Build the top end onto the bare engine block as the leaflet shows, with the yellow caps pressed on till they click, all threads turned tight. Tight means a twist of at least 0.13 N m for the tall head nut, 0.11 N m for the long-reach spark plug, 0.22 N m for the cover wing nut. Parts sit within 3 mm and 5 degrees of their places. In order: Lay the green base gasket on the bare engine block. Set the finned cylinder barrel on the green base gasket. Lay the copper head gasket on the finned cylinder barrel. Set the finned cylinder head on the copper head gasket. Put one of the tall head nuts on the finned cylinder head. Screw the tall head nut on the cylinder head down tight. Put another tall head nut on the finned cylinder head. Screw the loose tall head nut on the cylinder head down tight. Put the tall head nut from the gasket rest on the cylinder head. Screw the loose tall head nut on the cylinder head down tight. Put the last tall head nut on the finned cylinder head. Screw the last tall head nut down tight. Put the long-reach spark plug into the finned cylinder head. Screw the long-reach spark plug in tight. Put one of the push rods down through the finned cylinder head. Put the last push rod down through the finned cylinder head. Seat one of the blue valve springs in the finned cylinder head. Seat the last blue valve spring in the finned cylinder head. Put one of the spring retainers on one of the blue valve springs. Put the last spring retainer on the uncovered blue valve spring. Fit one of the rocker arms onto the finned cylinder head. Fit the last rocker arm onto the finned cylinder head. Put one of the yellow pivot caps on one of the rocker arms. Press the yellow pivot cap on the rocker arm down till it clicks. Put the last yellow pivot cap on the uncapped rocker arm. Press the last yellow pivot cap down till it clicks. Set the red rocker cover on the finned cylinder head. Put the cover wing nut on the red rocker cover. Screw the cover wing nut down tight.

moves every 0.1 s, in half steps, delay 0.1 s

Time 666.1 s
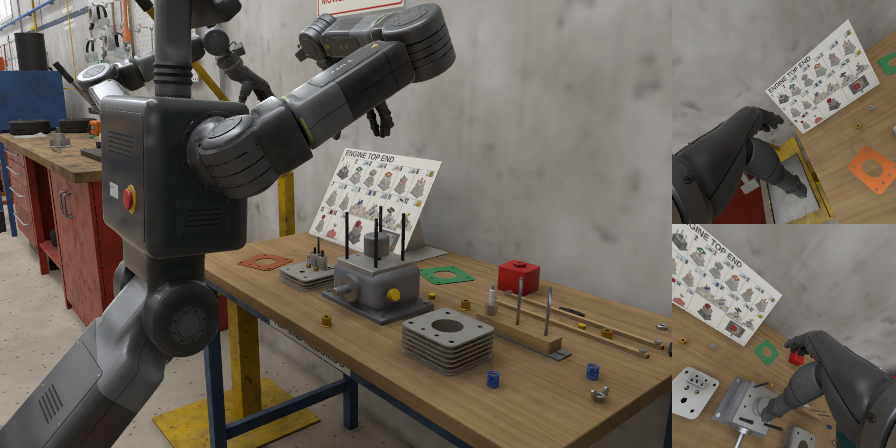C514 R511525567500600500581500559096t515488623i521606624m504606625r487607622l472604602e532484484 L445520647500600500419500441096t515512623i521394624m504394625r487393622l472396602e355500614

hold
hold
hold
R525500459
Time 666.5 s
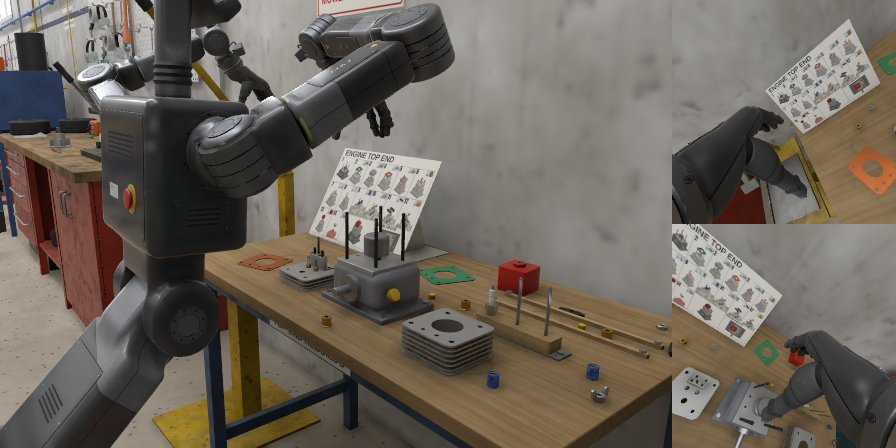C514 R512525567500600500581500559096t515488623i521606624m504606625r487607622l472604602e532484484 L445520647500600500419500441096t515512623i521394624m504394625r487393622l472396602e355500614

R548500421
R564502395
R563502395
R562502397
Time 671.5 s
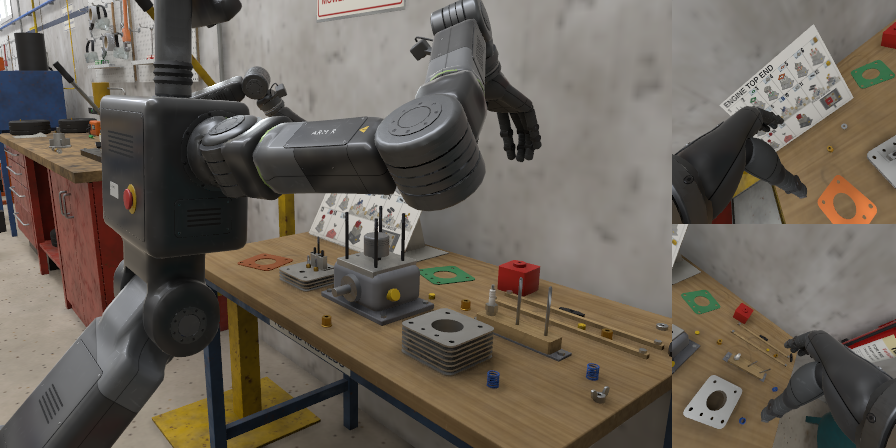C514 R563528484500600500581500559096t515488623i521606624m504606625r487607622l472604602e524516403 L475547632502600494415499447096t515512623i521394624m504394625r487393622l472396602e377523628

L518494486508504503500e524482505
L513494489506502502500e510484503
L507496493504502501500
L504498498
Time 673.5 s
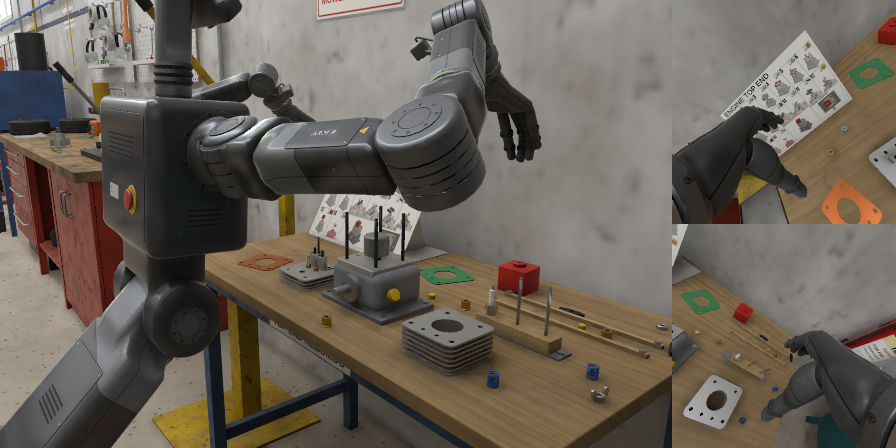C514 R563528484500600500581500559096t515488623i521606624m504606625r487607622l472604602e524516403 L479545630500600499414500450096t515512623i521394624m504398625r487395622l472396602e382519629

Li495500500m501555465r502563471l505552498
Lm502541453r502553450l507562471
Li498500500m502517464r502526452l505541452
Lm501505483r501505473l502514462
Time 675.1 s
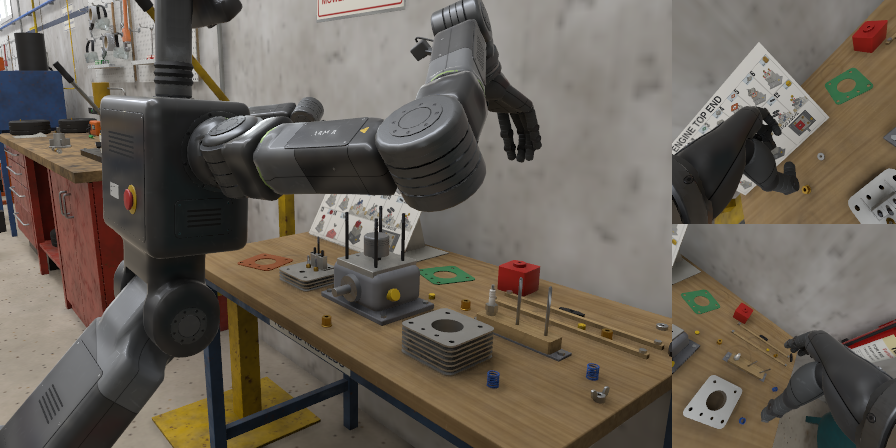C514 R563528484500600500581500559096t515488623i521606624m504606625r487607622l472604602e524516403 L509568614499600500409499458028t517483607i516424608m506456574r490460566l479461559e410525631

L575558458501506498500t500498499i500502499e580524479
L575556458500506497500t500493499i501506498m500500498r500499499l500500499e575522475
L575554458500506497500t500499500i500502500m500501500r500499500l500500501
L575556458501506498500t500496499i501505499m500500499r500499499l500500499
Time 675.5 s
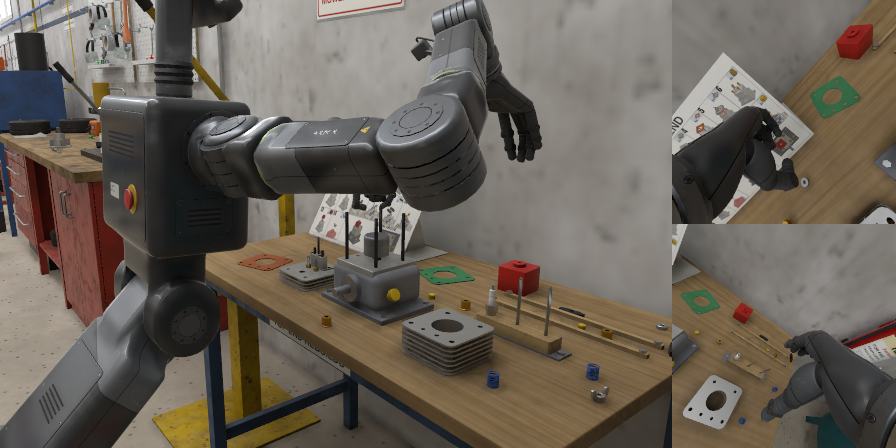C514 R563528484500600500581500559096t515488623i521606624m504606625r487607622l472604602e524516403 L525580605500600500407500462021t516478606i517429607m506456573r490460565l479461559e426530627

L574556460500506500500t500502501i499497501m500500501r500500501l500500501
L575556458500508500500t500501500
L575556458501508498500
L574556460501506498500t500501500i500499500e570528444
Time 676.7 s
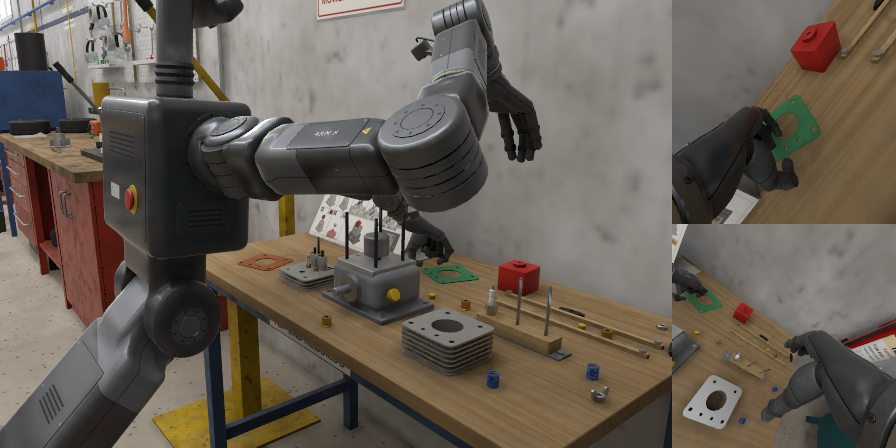C514 R563528484500600500581500559096t515488623i521606624m504606625r487607622l472604602e524516403 L557610588500600501404500472023t516480606i517426608m506457574r490460566l479461560e458547602

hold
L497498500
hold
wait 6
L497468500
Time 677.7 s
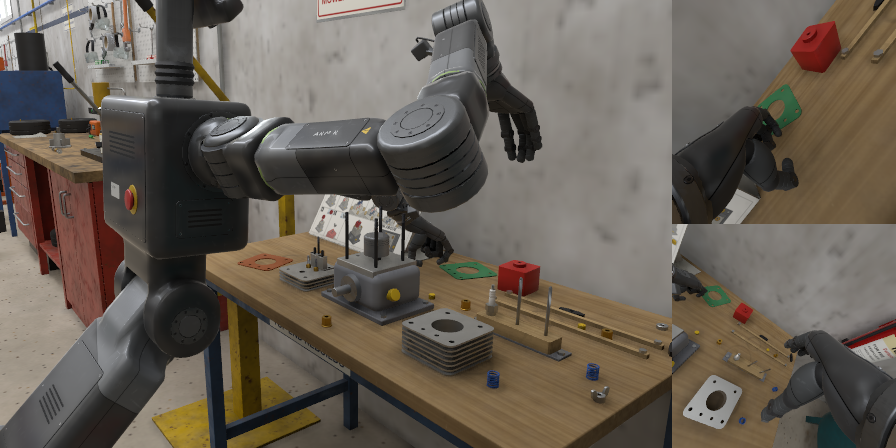C514 R563528484500600500581500559096t515488623i521606624m504606625r487607622l472604602e524516403 L557610588500600501404500472023t516480606i517426608m506457574r490460566l479461560e458547602

L497442500
L497436500
L496456499
L497474500
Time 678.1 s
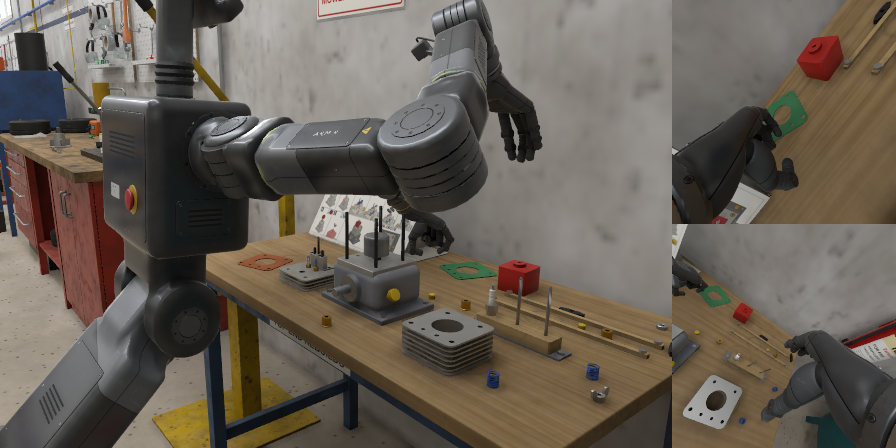C514 R563528484500600500581500559096t515488623i521606624m504606625r487607622l472604602e524516403 L557602588500600501404500471023t516480606i517426608m506457574r490460566l479461560e458543604

hold
hold
B500499500
B500491501
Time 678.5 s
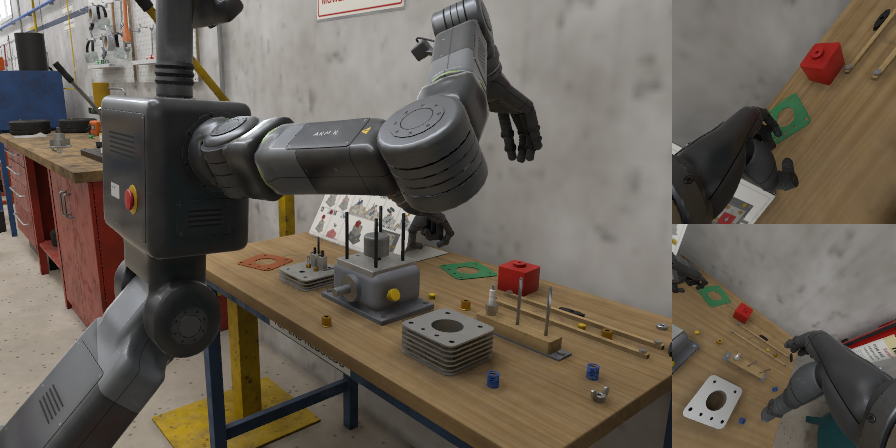C514 R563528484500600500581500559096t515488623i521606624m504606625r487607622l472604602e524516403 L557599588500600501404500472023t516480606i517426608m506457574r490460566l479461560e457542605

B499478503
B498466504
B498461504
B499464504
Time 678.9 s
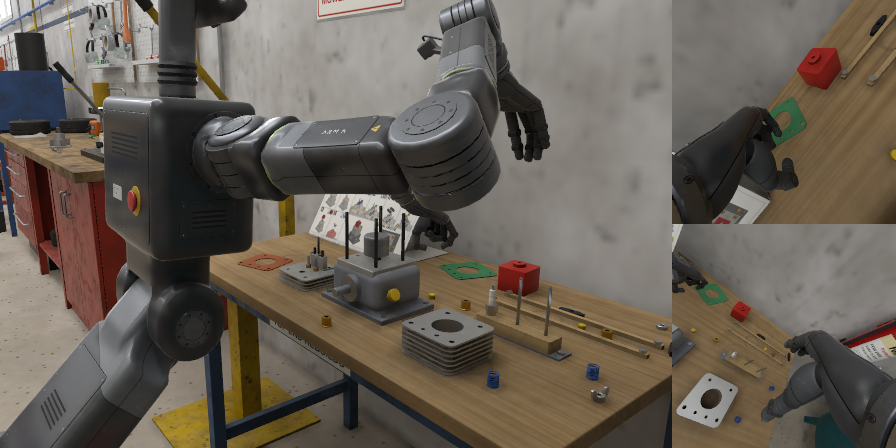C514 R568528477500600499580500560096t515488623i521606624m504606625r487607622l472604602e531516393 L561599581500600500404500471023t516480606i517426608m506457574r490460566l479461560e463542595

B499476503
hold
hold
L490496510
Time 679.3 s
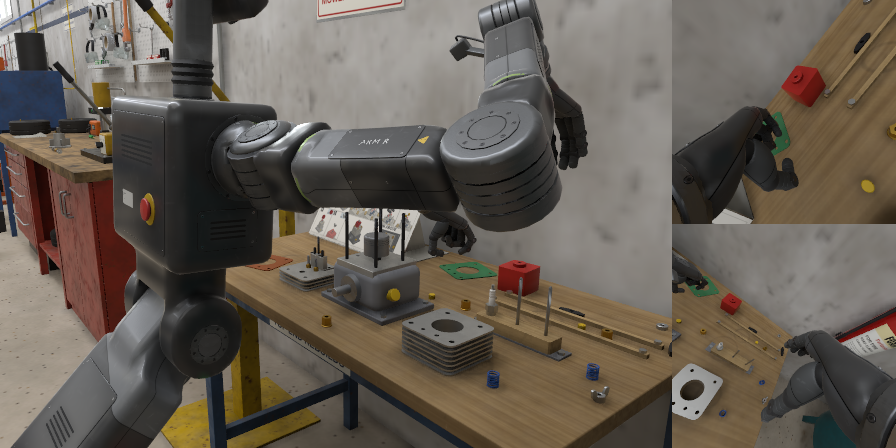C514 R575529469499600500580500560096t515488623i521606624m504606625r487607622l472604602e536516389 L566599573499600501405500470023t516480606i517426608m506457574r490460566l479461560e466542590

hold
hold
hold
hold
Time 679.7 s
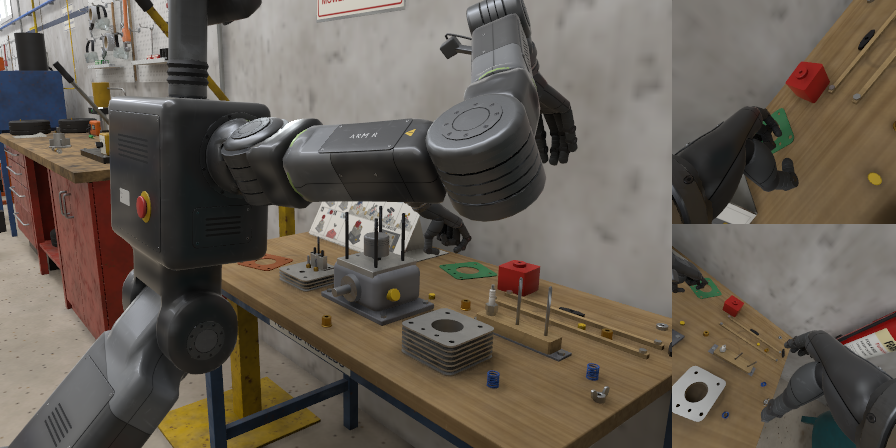C514 R573528471500600500580500560096t515488623i521606624m504606625r487607622l472604602e535516389 L565599575500600501405500470023t516480606i517426608m506457574r490460566l479461560e466542590

hold
hold
hold
L513508542500504500500
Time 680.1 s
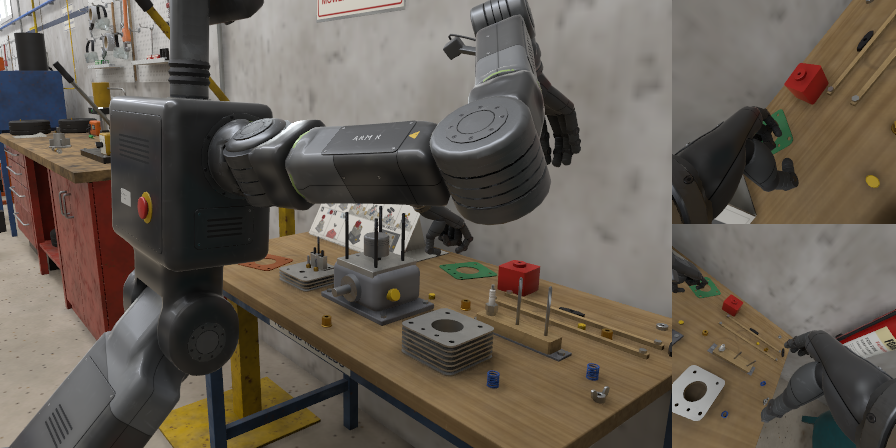C514 R573528471500600500580500560096t515488623i521606624m504606625r487607622l472604602e536516389 L565599575500600501405500470023t516480606i517426608m506457574r490460566l479461560e466542590

L528518583500506500500
L532528601498506499500
L527532588498506499500
L517538558
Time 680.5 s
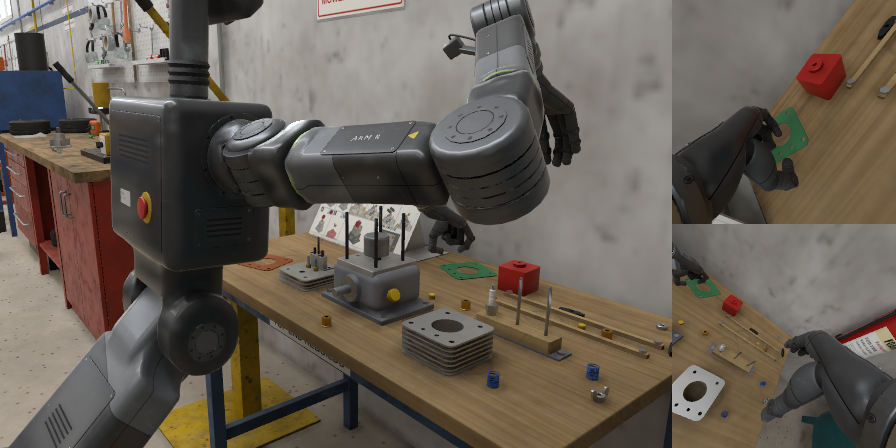C514 R574528471500600500580500560096t515488623i521606624m504606625r487607622l472604602e536516389 L570602588500600500404500473023t516480606i517426608m506457574r490460566l479461560e468543587

L506538525501502498500
L501526506
L499508502
hold
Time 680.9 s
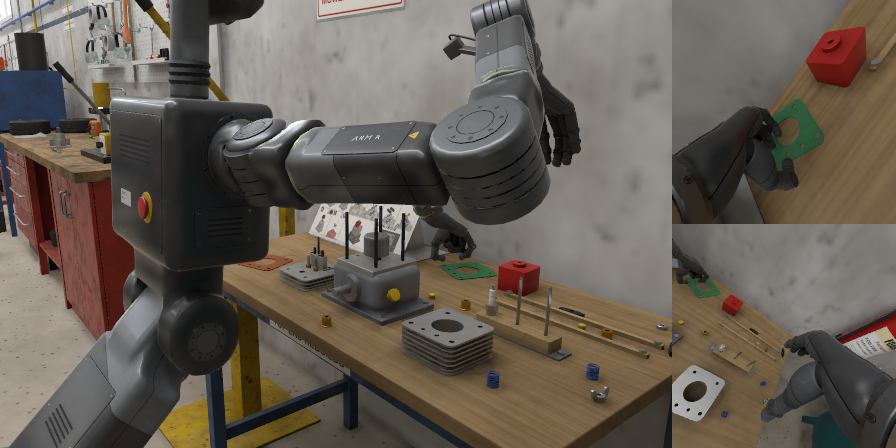C514 R574528471500600500580500560096t515488623i521606624m504606625r487607622l472604602e536516389 L572610595500600500403500475023t516480606i517426608m506457574r490460566l479461560e472547581

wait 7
L497496500
hold
hold
L498514499
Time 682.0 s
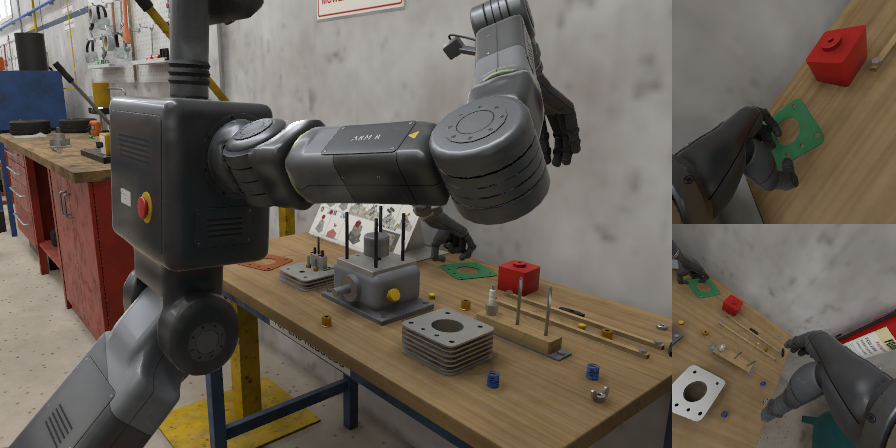C514 R574528471500600500580500560096t515488623i521606624m504606625r487607622l472604602e536516389 L572610595500600500403500475023t516480606i517426608m506457574r490460566l479461560e472547581

L497530498499500502500
L497538498
L497526500
L497516500
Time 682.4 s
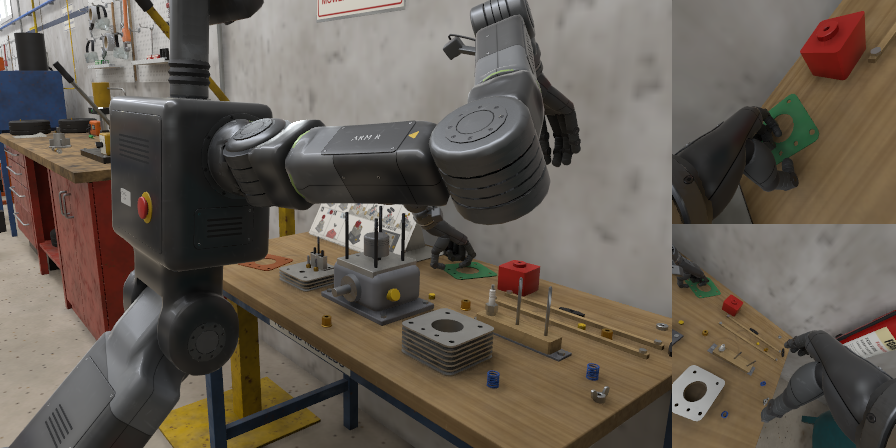C514 R574528471500600500580500560096t515488623i521606624m504606625r487607622l472604602e536516389 L572616595499600500403499475023t516480606i517426608m506457574r490460566l479461560e474550577

hold
hold
Lt500497500i500502500
Lt501495500i501505500
hold
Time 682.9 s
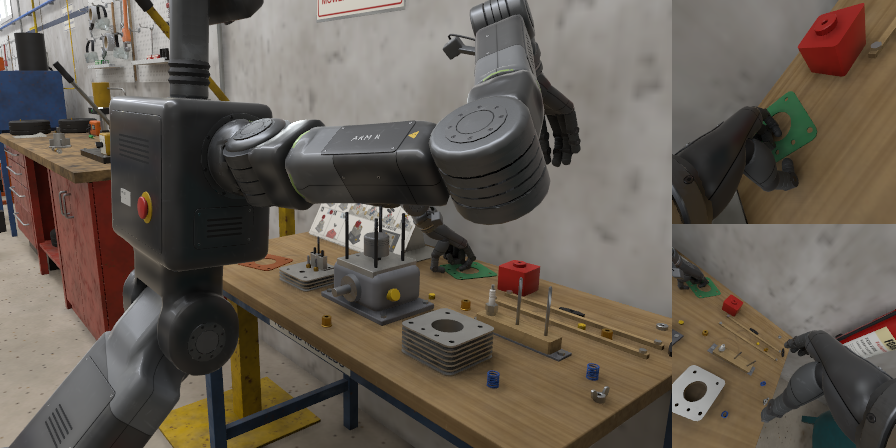C514 R574528471500600500580500560096t515488623i521606624m504606625r487607622l472604602e536516389 L572617595499600500403499475022t516479606i517427607m506457574r490460566l479461560e474550576

Li500505500
Lt500498500i500504500
Li500504500
Lt500498500i500504500
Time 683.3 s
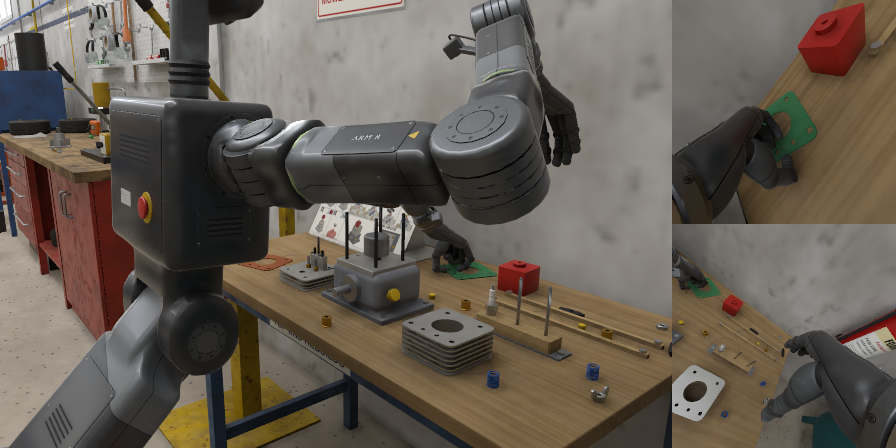C514 R574528471500600500580500560096t515488623i521606624m504606625r487607622l472604602e536516389 L572617595499600500403499475014t517474606i517433607m506457574r490460566l479461560e474550576

Lt500497500i500505500
Lt500499499i500501499l500500499
Lt500496498i501504498m500500498r500500498l500500498
Lt500493497i501507497m500500497r500500497l501500497
Li501507497m500500497r500500497
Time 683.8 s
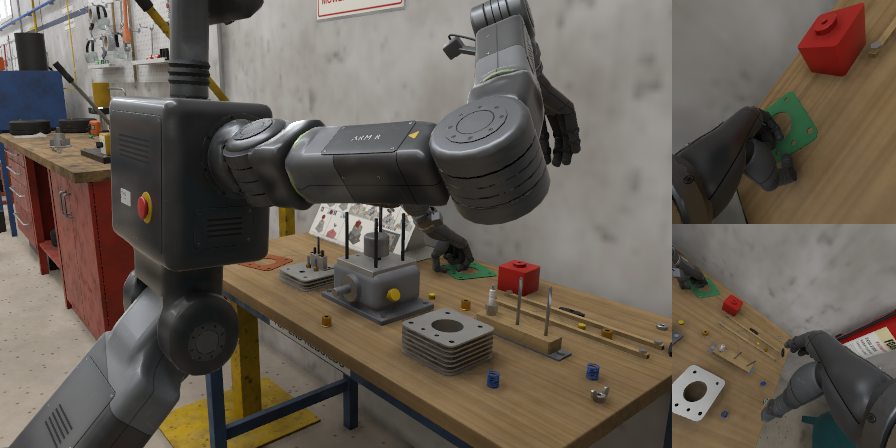C514 R574528471500600500580500560096t515488623i521606624m504606625r487607622l472604602e536516389 L572617595499600500403499475013t517473607i518435608m506456573r490460565l478461559e474550576

Lt501492497i502509497m500500497r500500497l501499497
Lm500500497r500500497
Lm500500497r500500497l500500498
Li501509496m500500497r500500497l500500498
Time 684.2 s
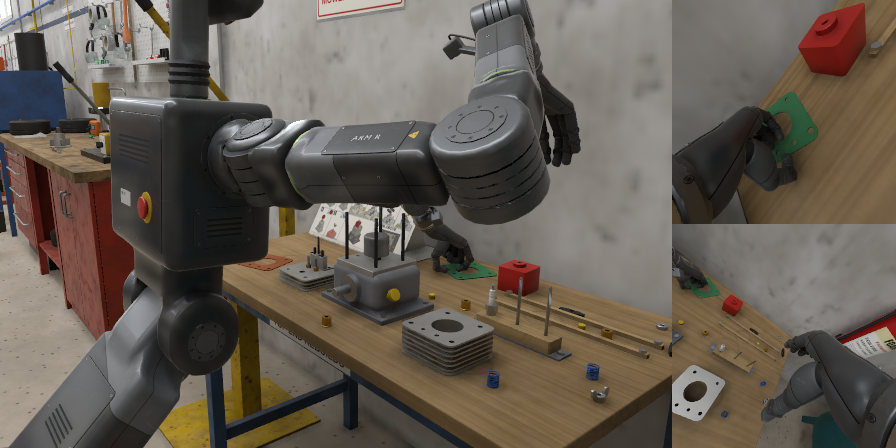C514 R574528471500600500580500560096t515488623i521606624m504606625r487607622l472604602e536516389 L572617595499600500403499475012t518473607i518435608m506456568r490460561l479460555e474550576

hold
Lm500500497r500499497l500499498
hold
Lm500500497l500499498
L497492500
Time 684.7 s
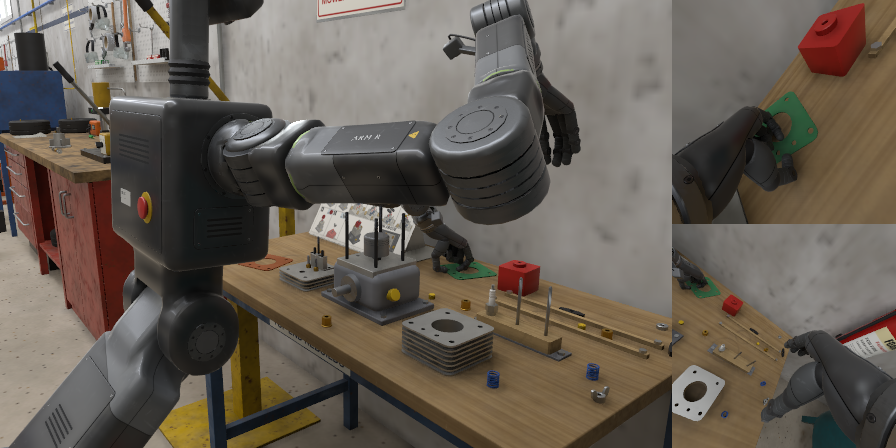C514 R574528471500600500580500560096t515488623i521606624m504606625r487607622l472604602e536516389 L572617595499600500403499475013t518473607i518435608m506456565r490459558l478459553e474550576

L497486500m500499498r500499499
L497478500
L497474500
L497474500r499499499l500499499
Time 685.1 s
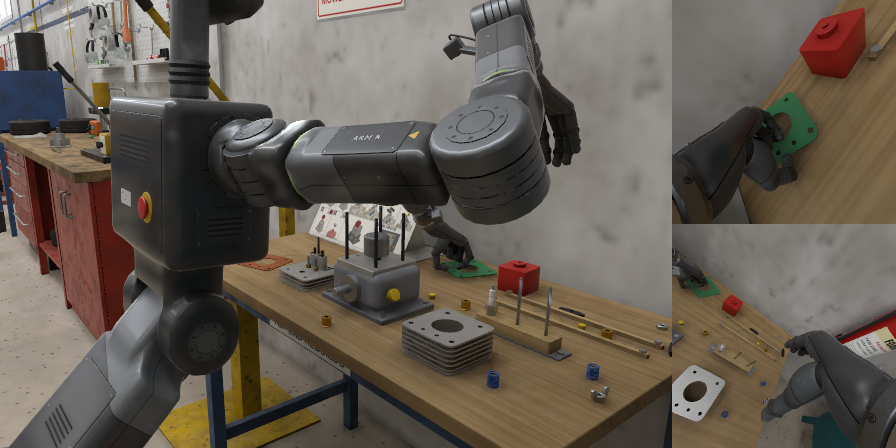C514 R574528471500600500580500560096t515488623i521606624m504606625r487607622l472604602e536516389 L572615595499600500403499475013t518473607i518435608m506456563r490458557l478459551e473549578

L496470499
L486442489498510499500e476472545
L472412481500522500500
L456398472500532500500
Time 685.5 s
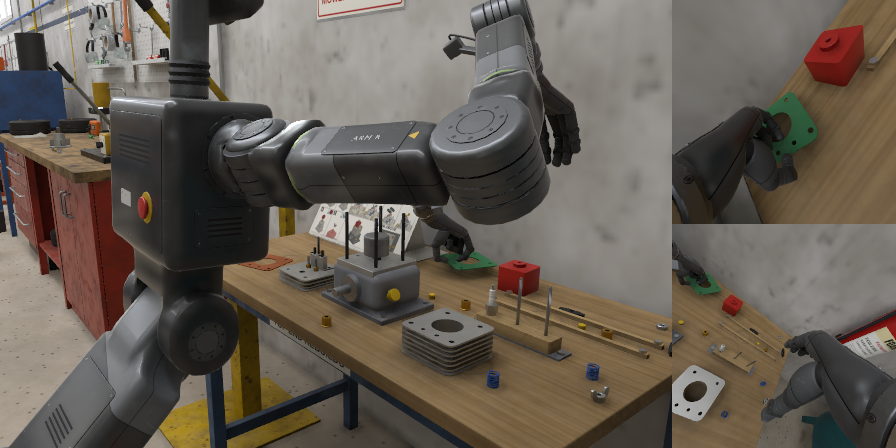C514 R574528471500600500580500560096t515488623i521606624m504606625r487607622l472604602e536516389 L572608594500600500403500477013t518473607i518435608m506455563r490458556l478458551e471546583

L451404466498536499500
L446408465498540499500
L448408463499542502500
L446410462499542502500e465462534
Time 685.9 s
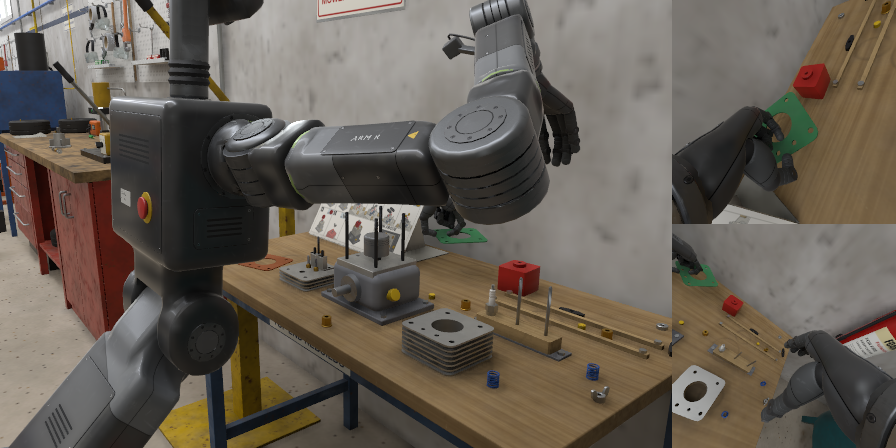C514 R573528471500600500580500560096t515488623i521606624m504606625r487607622l472604602e536516389 L563589588500600500400500501013t518473607i518435608m506455563r490458556l478458551e460539596

L446412459499540502500
L440420457499540502500
L436430455499542502500
L430442453499542502500
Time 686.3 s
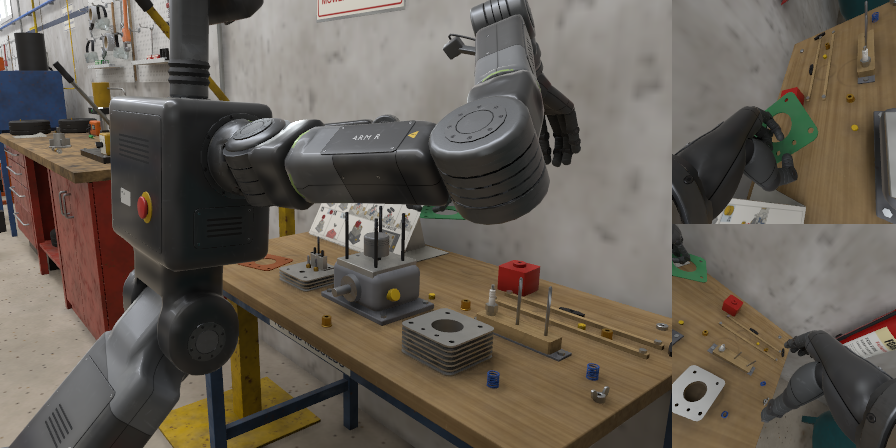C514 R574528471500600500580500560096t515488623i521606624m504606625r487607622l472604602e535516389 L552572580500600501404499528013t518473607i518435608m506455563r490458556l478458551e453532602

L427450448498540499500
L420460443498540499500
L416466439499540502500e467492518
L413470440499542502500e468492516
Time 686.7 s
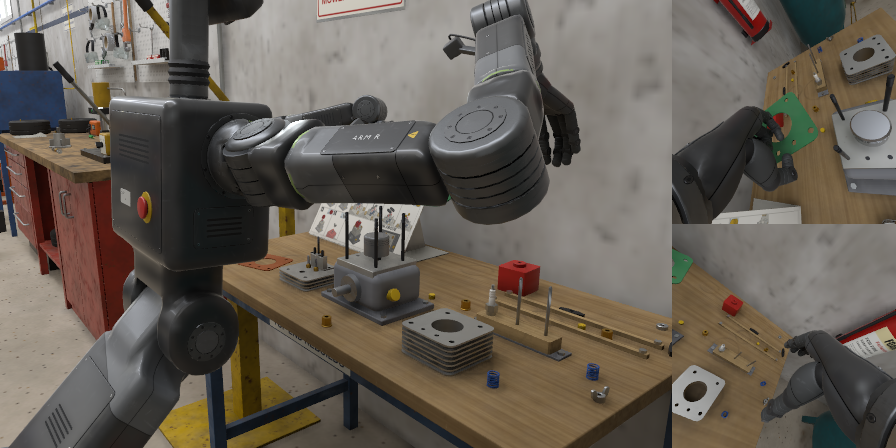C514 R574528471500600500580500560096t515488623i521606624m504606625r487607622l472604602e536516389 L538562570500600501416500554013t518473607i518435608m506455563r490458556l478458551e446531607

L416474439499540502500e473494512
L420486443499538502500
L430500450499532502500
L454520471499520502500
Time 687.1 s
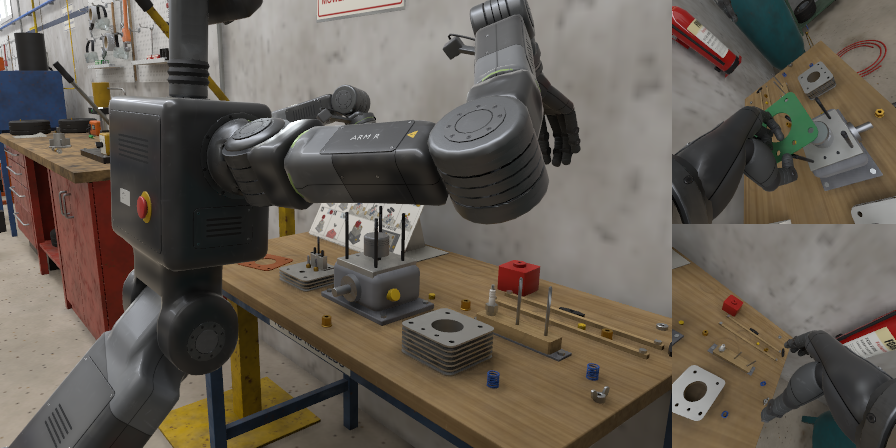C514 R574528471500600500580500560096t515488623i521606624m504606625r487607622l472604602e535516389 L519558556500600501436499577013t518473607i518435608m506455563r490458556l478458551e439530610

L480532487
L494526498497502500500
hold
L499500502
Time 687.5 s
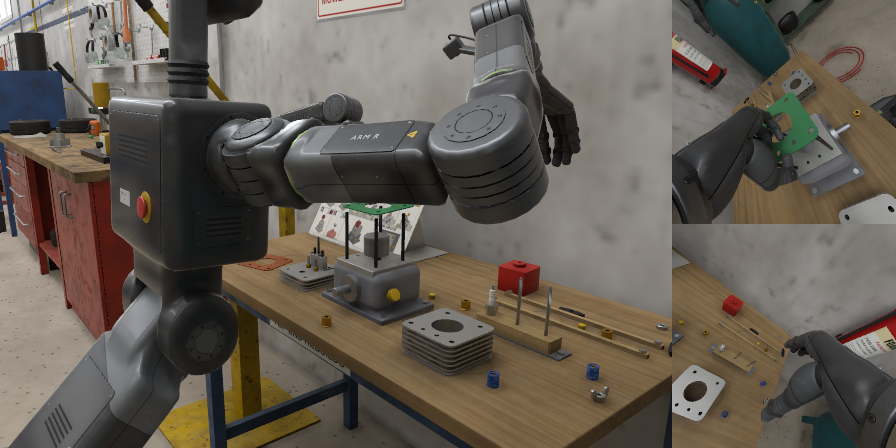C514 R574528471500600500580500560096t515488623i521606624m504606625r487607622l472604602e535516389 L515563554499600500440499580013t518473607i518435608m506455563r490458556l478458551e438533610

hold
hold
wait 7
L501504498500504503500
L504510495499506504500
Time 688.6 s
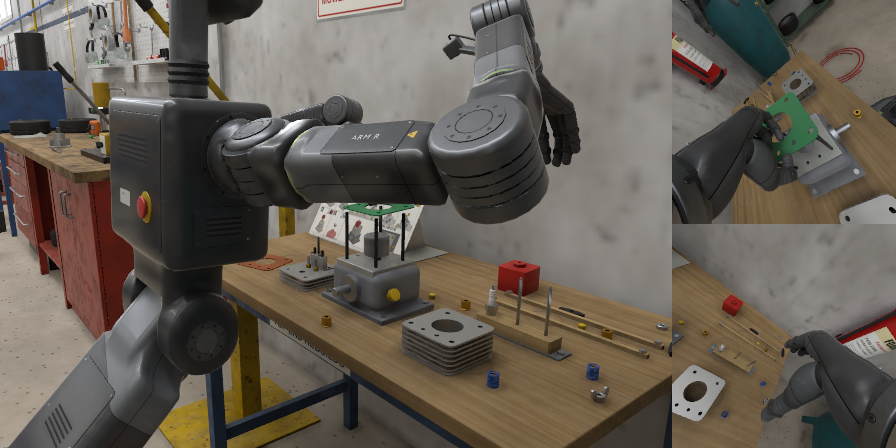C514 R574528471500600500580500560096t515488623i521606624m504606625r487607622l472604602e535516389 L516563554499600500441499580013t518473607i518435608m506455563r490458556l478458551e438534610

L504512495
L500508497499502502500
hold
L497500500
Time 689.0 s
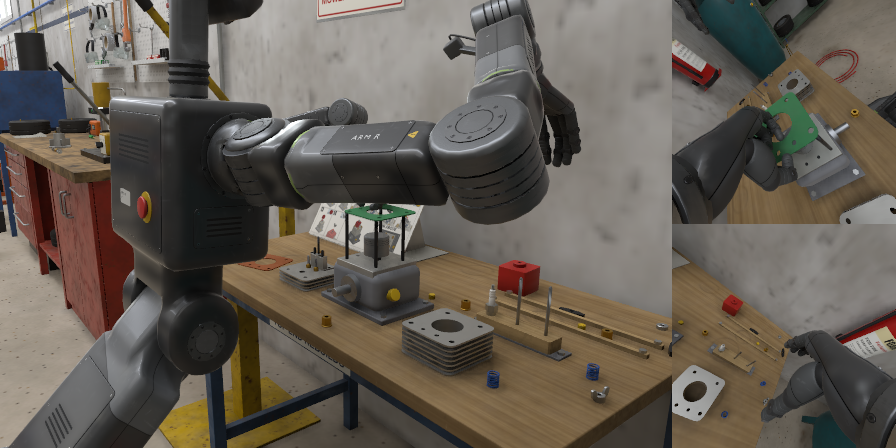C514 R574528471500600500580500560096t515488623i521606624m504606625r487607622l472604602e535516389 L516566553497600500443498582013t518473607i518435608m506455563r490458556l478458551e440535609

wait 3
Lt500496498i501505498
Lt500500499i500501500
Lt500501500i500499500
Lt500502500i500498500
Lt500503500i500497500
Lt499505500i499493500m500501505r500502503l500501501
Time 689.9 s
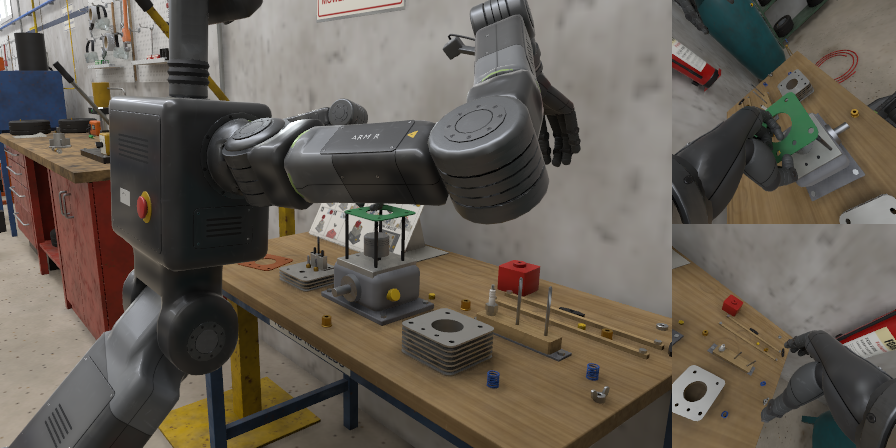C514 R574528471500600500580500560096t515488623i521606624m504606625r487607622l472604602e536516389 L517566553497600500443498582015t518475607i518434608m506455563r490458556l478458551e440535609

Lt499503500i499495500m500501506r500502506l501503503
Lm500500506r500501505l500501504
Lm500500506r500500503l501501503
Lt500500499i500500499m500500505r500500502l500500502
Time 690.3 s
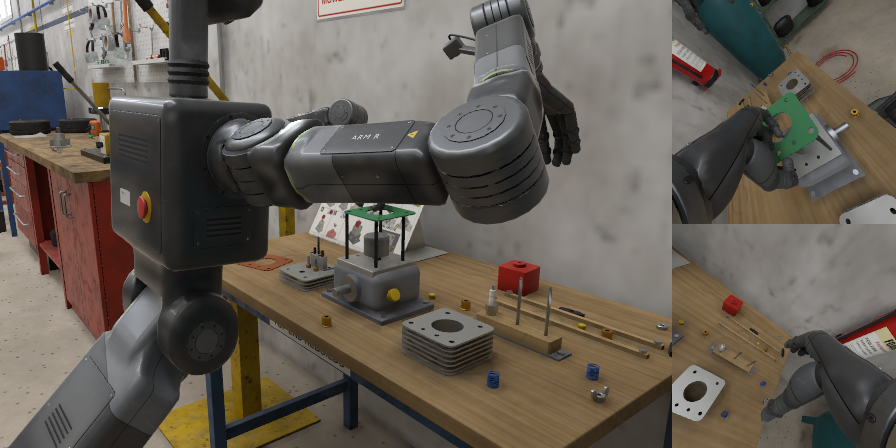C514 R574528471500600500580500560096t515488623i521606624m504606625r487607622l472604602e535516389 L517566553497600500443498582021t517478607i517428608m506456569r490459561l478460554e440535609

Lm500500504r500500502l501501505
Lr500500502
Lr500500502l501501503
Lm500500501r500500502
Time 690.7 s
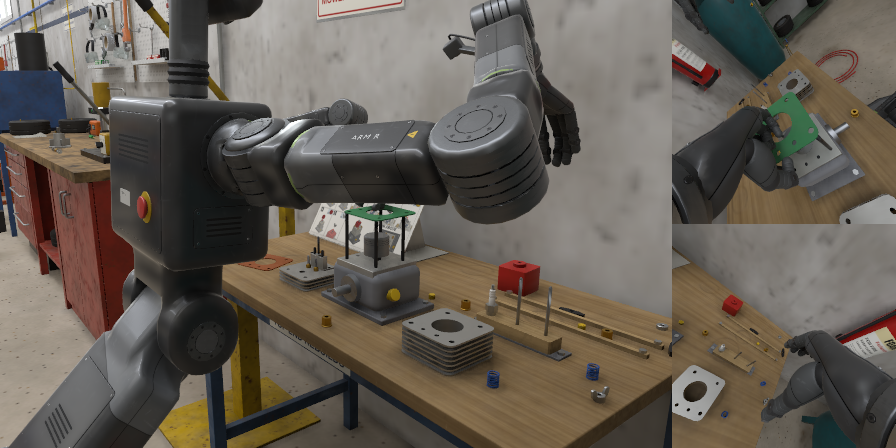C514 R574528471500600500580500560096t515488623i521606624m504606625r487607622l472604602e535516389 L517566553497600500443498582021t517478606i517428607m506456574r490459564l479461559e440535609

Lr500500502l500500501
hold
Rt500497499i500504498m500502499
Rt499489495i500513494m500508496r500505498l500502499
Rt499482490i500518489m500513492r500509495l499507495
Rt502480485i500521484m500519486r500518488l498515488
Rt502486488m500513489r500519486l498516485
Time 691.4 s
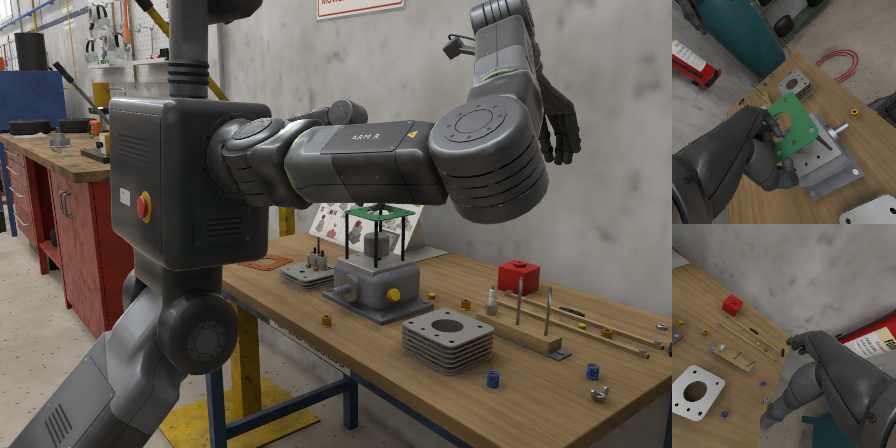C514 R574528471500600500580500560096t514478619i521616620m504614621r487611620l472606601e535516389 L517566553497600500443498582021t517478606i517428607m506456574r490459566l478461560e440535609

Rt500493492m500511491r500513489
Rr500507493
Rt499499499r500503497l500504496
R492500507t500502503i500497503m500497503r500497503l501496504 L497496500
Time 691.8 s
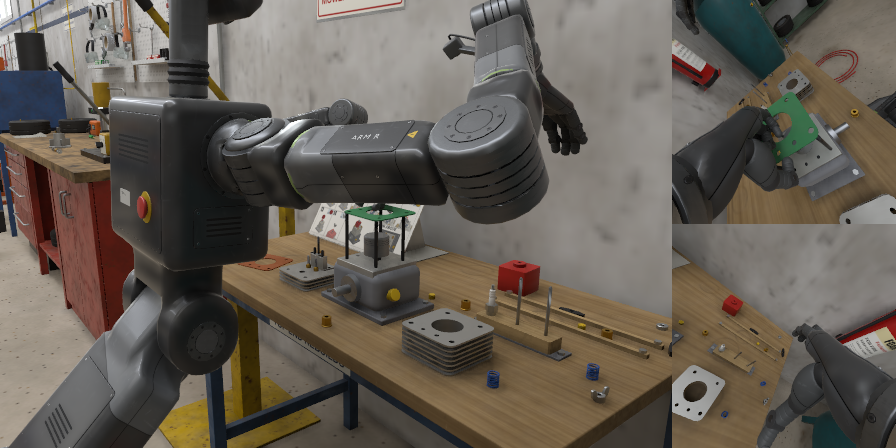C514 R574528471500600500580500560096t515464606i521629607m504629609r487629606l470620589e535516389 L517566553497600500443498582021t517478606i517428607m506456574r490459566l478461560e440535609

R474508535t500508507i500492507m500491508r500490508 L497486500
R450516567t500512510i500488510m500488510r500488510l501496504 L494472505500498500500
R438522586t500508507i500498501m500499500r500495504 L479452524500494500500
R436524589t500514507i500493503m500497500r500497503l500499501 L461440546500490500500
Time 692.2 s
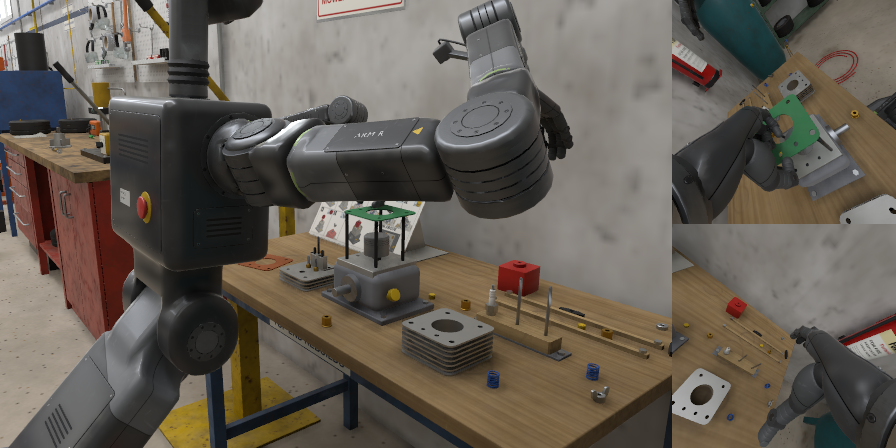C514 R569530477500600500580500560096t515471613i521622614m504622616r487622612l471617593e538515392 L516563553497600500443498582021t517478606i517428607m506456574r490459566l478461560e440534609

R434522588t500498498i500497502m500497502r500498501l500498502 L444440565500484497500e428468526
R434522585t500497498i500497503m500496504e537470570 L435450576500482497500e414474525
R435524586t500497498m500497503e536468579 L432458581500480500500e410480520
R437522588t500505502i500497501m500498500 L432462581500480500500e409484514
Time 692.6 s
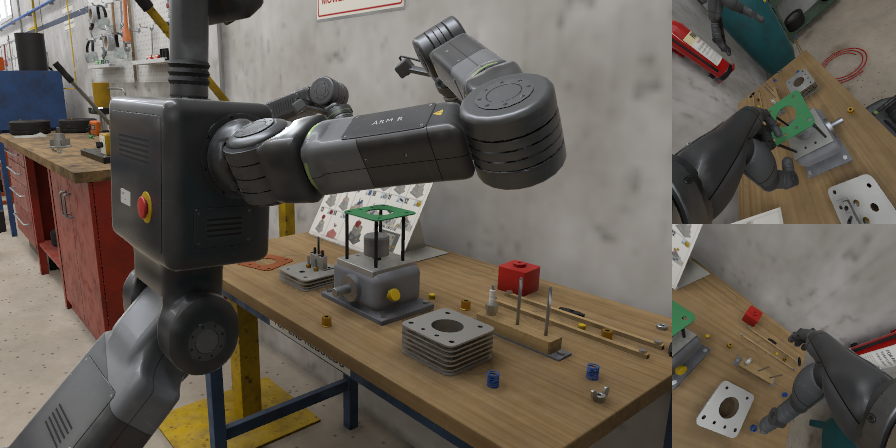C514 R556535495500600499580500560096t515476616i521618617m504619618r487618614l471615594e546510405 L507552565498600499435499576021t517478606i517428607m506456574r490459566l478461560e427528614

R437524588t501520507i500488505m500493502 L431462583500480500500
R438524583t500502501i500498501m500499500 L432460581501482498500
R437524585t500508503i500496502m500498501 L432460581503482500500
R437522585t500490496i500507497m500504499 L433462580502480501500
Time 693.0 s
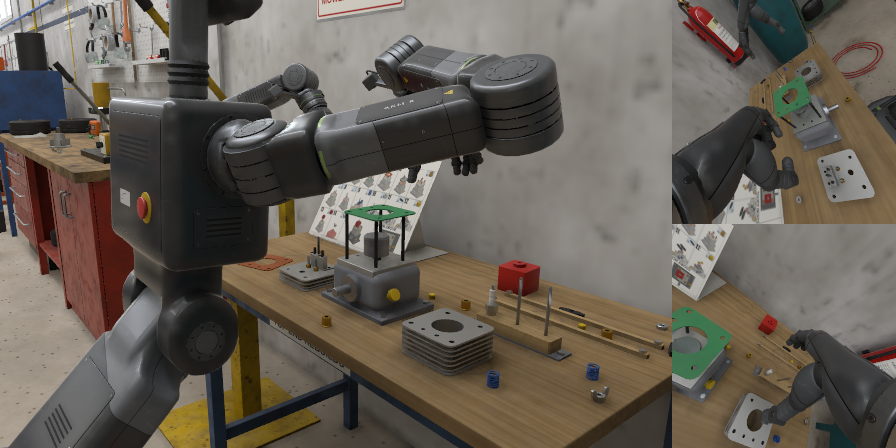C514 R544541513500600500580500560096t515487620i521610620m504614619r487618614l472615595e553504425 L493545582499600499425500566021t517478606i517428607m506456574r490459566l478461560e408526616

R438524586t500492497i500505498e504482618 L433462580500480500500
R439524584e497484615 L432460581500480500500
R439524582501502498500e487488618 L433460580501480498500
R440526580e483498612 L435462576503480500500
